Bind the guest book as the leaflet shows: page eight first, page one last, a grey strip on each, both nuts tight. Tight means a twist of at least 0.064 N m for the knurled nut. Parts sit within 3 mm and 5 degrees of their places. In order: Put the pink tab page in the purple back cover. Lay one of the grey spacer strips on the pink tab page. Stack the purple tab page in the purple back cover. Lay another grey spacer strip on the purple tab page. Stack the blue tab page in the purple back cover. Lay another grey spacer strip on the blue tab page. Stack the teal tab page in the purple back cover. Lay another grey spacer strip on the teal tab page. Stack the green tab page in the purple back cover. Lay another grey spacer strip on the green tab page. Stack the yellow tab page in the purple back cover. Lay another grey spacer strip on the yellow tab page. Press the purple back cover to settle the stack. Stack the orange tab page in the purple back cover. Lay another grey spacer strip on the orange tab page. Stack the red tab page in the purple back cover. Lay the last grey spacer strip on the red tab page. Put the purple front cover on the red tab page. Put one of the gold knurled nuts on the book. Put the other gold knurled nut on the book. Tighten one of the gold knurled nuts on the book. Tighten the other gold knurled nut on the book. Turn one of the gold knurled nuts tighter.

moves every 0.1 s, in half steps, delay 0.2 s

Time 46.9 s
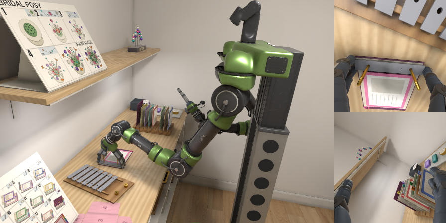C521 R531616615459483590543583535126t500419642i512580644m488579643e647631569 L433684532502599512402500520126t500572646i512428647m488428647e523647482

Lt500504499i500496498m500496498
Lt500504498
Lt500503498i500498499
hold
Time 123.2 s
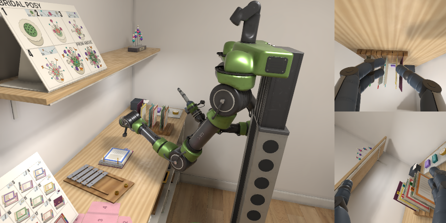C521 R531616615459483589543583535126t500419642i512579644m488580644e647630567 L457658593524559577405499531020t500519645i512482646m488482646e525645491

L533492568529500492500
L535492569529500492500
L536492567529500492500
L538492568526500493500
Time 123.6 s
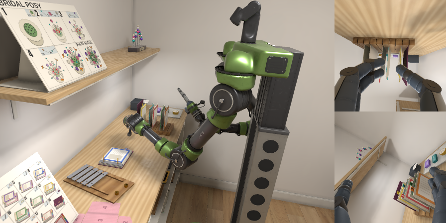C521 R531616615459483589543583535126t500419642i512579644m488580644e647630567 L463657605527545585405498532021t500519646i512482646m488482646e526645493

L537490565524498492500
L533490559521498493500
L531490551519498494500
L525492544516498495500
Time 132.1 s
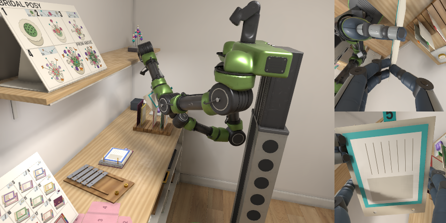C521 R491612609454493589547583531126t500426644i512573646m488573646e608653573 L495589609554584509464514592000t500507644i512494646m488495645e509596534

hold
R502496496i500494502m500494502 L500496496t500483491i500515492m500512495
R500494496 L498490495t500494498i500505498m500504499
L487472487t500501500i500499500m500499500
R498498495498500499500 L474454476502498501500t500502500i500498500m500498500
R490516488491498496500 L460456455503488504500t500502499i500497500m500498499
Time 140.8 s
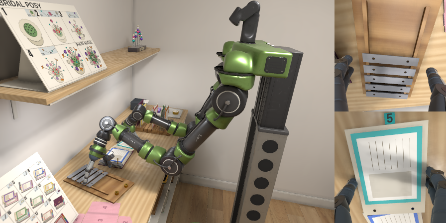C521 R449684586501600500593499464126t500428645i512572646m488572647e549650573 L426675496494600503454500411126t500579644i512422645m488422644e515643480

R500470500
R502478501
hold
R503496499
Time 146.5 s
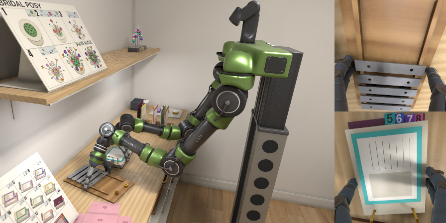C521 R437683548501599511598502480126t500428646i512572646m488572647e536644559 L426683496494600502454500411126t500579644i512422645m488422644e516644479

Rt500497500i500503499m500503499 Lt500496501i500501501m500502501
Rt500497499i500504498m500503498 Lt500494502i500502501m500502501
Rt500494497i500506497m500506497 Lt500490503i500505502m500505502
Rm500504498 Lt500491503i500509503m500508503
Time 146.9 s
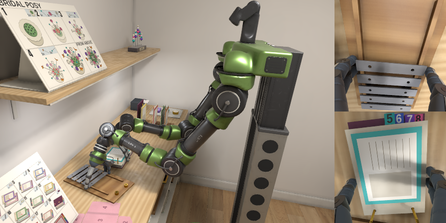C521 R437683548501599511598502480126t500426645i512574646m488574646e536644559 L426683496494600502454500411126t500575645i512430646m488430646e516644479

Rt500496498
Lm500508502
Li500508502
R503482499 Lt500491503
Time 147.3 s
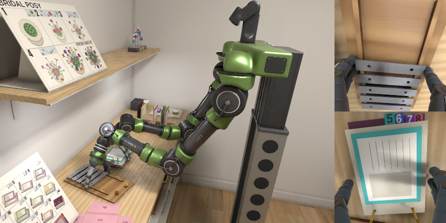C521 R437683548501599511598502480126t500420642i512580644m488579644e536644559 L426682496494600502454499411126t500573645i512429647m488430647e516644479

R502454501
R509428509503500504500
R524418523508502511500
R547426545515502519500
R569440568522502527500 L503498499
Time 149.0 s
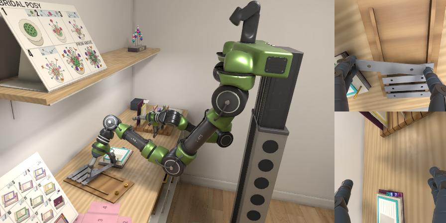C521 R476652584456569557580560490126t500420642i512580643m488579644e592656573 L429674504499600508432505427126t500573645i512430647m488430646e517644480

R593444555538512528500 L514478540504546500500
R595444556540512527500 L511478550504544502500
R595442556540512527500 L507484557501544503500
R595442556540512527500 L502488559500544504500
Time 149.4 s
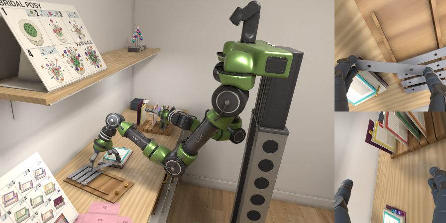C521 R491642594450547573568573500126t500420642i512580643m488579644e611651580 L432671510504599510415509448126t500573645i512430647m488430646e518645481

R596440554540512527500 L500492554500546504500
R599438553540514527500 L499494547500546504500
R599436549541514525500 L500494540500546504500
R600434545539514524500 L502492537499544506500
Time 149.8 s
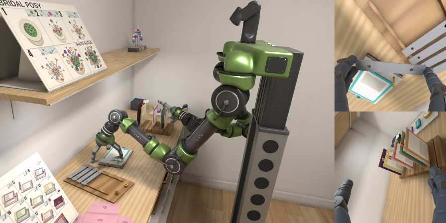C521 R507632604449521584557581514126t500420642i512580643m488579644e628643583 L432668520504599509404507472126t500573645i512430647m488430646e518644483

R591438536536512522500 L505492536501544507500
R578448528530512520500 L507490535501544507500
R555462516522508513500 L509492531499540506500
R530480508 L505494527499534506500
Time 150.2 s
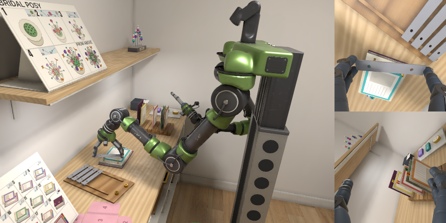C521 R524621613455495589546584528126t500420642i512580643m488579644e643634576 L432668526504600507400504498126t500573645i512430647m488430646e518644485

R513492502505502503500 L505496518500522504500
L502498510501512503500
R503498499
hold
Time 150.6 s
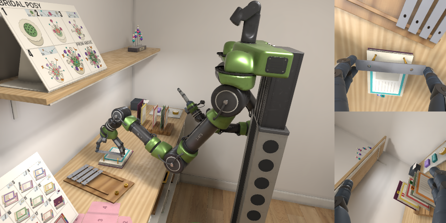C521 R531616615458484589543583535126t500420642i512580643m488579644e647630568 L433667531502600506402501519126t500573645i512430647m488430646e519644485

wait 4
R501500498
L502498496
hold
hold
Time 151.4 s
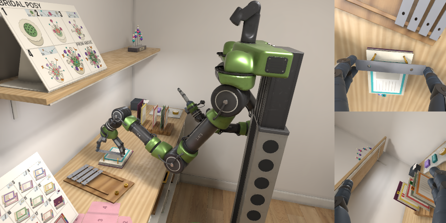C521 R531616615459484590543583535126t500420642i512580643m488579644e647630568 L433667532502600506402500521126t500573645i512430647m488430646e519644485

hold
L504514502503500499500
L507526504
L507532504504500500500
L506526501
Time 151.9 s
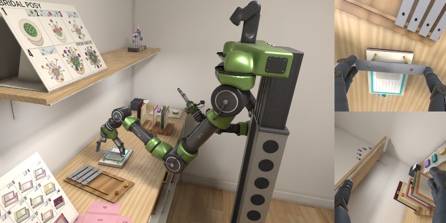C521 R531616615459484590543583535126t500420642i512580643m488579644e647630568 L433667532502600507402500521126t500573645i512430647m488430646e519644485

L503518499
L501516498
L501514498
L501514498
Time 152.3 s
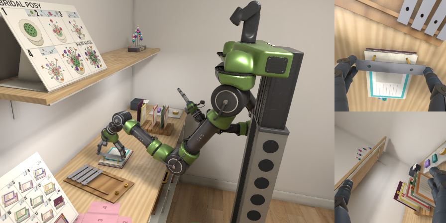C521 R531616615459484590543583535126t500420642i512580643m488579644e647630568 L434672532502600509402500521126t500573645i512430647m488430646e521645484

L503510499
hold
L503500499
hold
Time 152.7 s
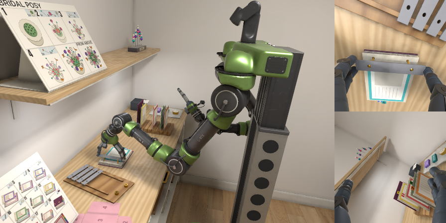C521 R531616615459484590543583535126t500420642i512580643m488579644e647631568 L434674532502600509402500521126t500573645i512430647m488430646e522646484

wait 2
L501502498
L501506498
hold
L501504498
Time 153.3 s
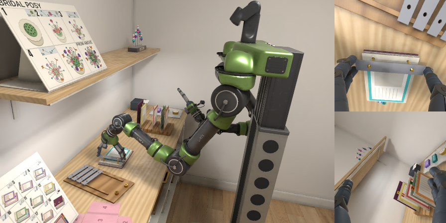C521 R531616615459484590543583535126t500420642i512580643m488579644e647631568 L434675532502600509402500521126t500573645i512430647m488430646e522646483

L502502501
hold
L504500500
L504500497
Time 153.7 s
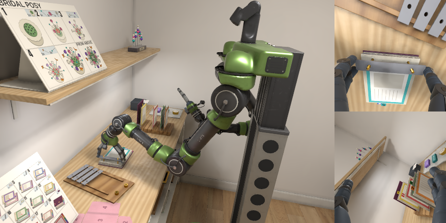C521 R531616615459484590543583535126t500420642i512580643m488579644e647631568 L434676532502600509402500521126t500573645i512430647m488430646e522646483

hold
L501502498
L501512498
L501522498
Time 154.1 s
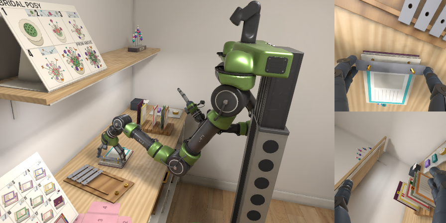C521 R531616615459484590543583535126t500420642i512580643m488579644e647631568 L434676532502600509402500521126t500573645i512430647m488430646e522646483

L501528498
L503524499
L503516499
hold
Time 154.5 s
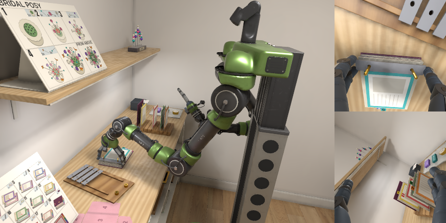C521 R531616615459484590543583535126t500420642i512580643m488579644e647631568 L434680532502600508402500521126t500573645i512430647m488430646e523646483

hold
hold
Lt500494502i500506502m500505502
Lt500498501i500502501m500502501
Lt500501500i500499500m500499500
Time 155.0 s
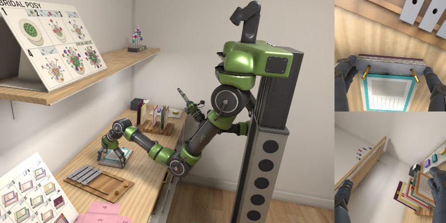C521 R531616615459484590543583535126t500420642i512580643m488579644e647631568 L434681532502600509402500521126t500573645i512430647m488430646e523647483

Lt500502500i500498500m500498500
Lt500503499i500497500m500497500
Lt500504498i500496499m500496499
Lt500504498i500495498m500495498
Lt500502499
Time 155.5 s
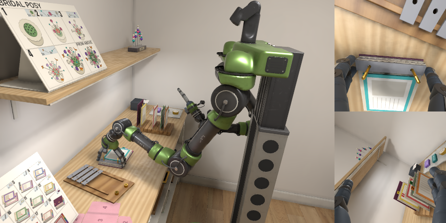C521 R531616615459484590543583535126t500420642i512580643m488579644e647631568 L434682532502600509402500521126t500576645i512427646m488427646e523647483

hold
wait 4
L500492500
L500484500
L501472498
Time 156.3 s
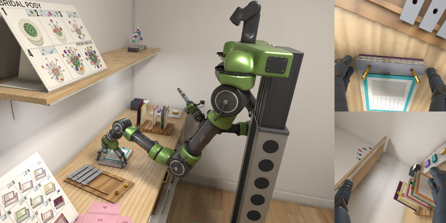C521 R531616615459484590543583535126t500420642i512580643m488579644e647631568 L434682532502600509402500521126t500579643i512422644m488423644e523647483

L501468498
L501474498
hold
L503494499
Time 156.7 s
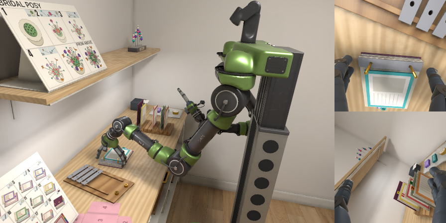C521 R531616615459484590543583535126t500420642i512580643m488579644e647631568 L434678532502600509402500521126t500579643i512422644m488423644e523646483

hold
hold
L503480499t500497502i500503502m500503502
L503462499t500489502i500511502m500510502
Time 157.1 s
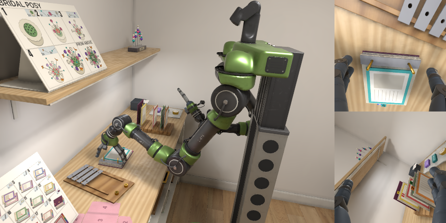C521 R531616615459484590543583535126t500420642i512580643m488579644e647631568 L434676532502600509402500521126t500579643i512422644m488423644e522646483

L503448504t500488502i500512502m500511502
L507448508504500497500t500489501i500511501m500512501
L511450519508502497500t500488500i500512500m500512500
L517454529513502495500t500489500i500511500m500511500
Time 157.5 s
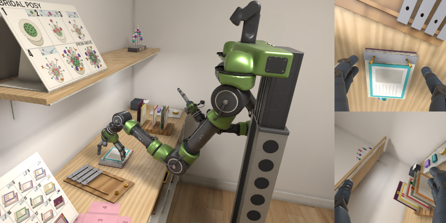C521 R531616615459484590543583535126t500420642i512580643m488579644e647631568 L434671533502600509402500521118t500568646i512433647m488433647e521645484

L522462540518504495500t500489500i500511500m500511500
L528470547522504495500t500489500i500511500m500511500
L531478554525504495500t500489500i500511500m500511500
L533482559526504493500t500489500i500511500m500511500
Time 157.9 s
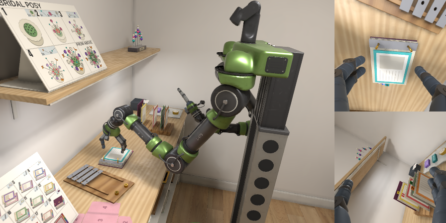C521 R531616615459484590543583535126t500420642i512580643m488579644e647631568 L437663538504599516402500522092t500555646i512446647m488446647e520644485

L536488563527504491500t500489500i500511500m500512500
L536492563529504492500t500489500i500512500m500512500
L537494561528504494500t500488500i500512500m500512500
L537492561528504494500t500488500i500512500m500512500
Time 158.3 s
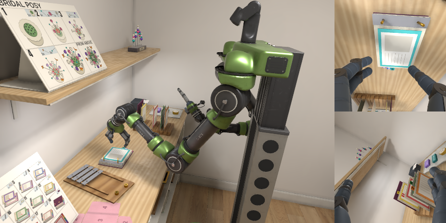C521 R531616615459484590543583535126t500420642i512580643m488579644e647631568 L442661549509595531403501525065t500542646i512459647m488460647e521645486

L537492561528504494500t500488500i500512500m500512500
L539494562529504492500t500487500i500513500m500513500
L539496562529504492500t500496499i500503499m500503499
L537496561529504492500t500487496i500510497m500510497
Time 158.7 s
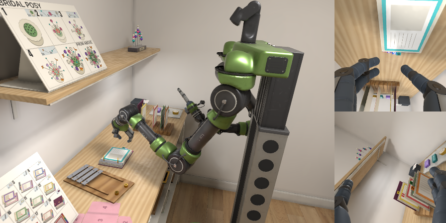C521 R531616615459484590543583535126t500420642i512580643m488579644e647631568 L448660560513588545404500527036t500527646i512474647m488474647e523646486

L536494563527504491500t500497499i500502499m500502499
L539494562527504491500t500489497i500509498m500509498
L539496562527504491500t500502502i500500502m500500502
L539496562529504492500t500496499i500503500m500503500
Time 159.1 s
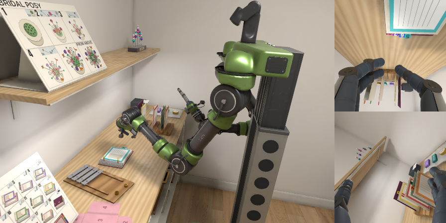C521 R531616615459484590543583535126t500420642i512580643m488579644e647631568 L455659571518579558404501529019t500518644i512481645m488481645e526647486

L539496562529502492500t500505502i500498501m500498501
L539494562529502492500
L541494561529502492500m500498501
L541494561528504494500
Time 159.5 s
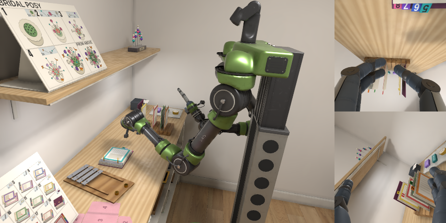C521 R531616615459484590543583535126t500420642i512580643m488579644e647631568 L461658582523568570405501531016t500517644i512483646m488483646e528648487

L541496561526504493500
L541496561527502491500
L543494562529502492500
L543494562529502492500
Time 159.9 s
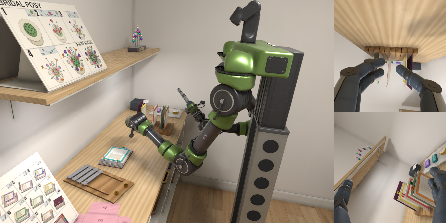C521 R531616615459484590543583535126t500420642i512580643m488579644e647631568 L468657593528555579406500533020t500519645i512482646m488482647e531648487

L546494561529502492500
L547494559527500491500
L549494558527500491500
L552492557527500491500
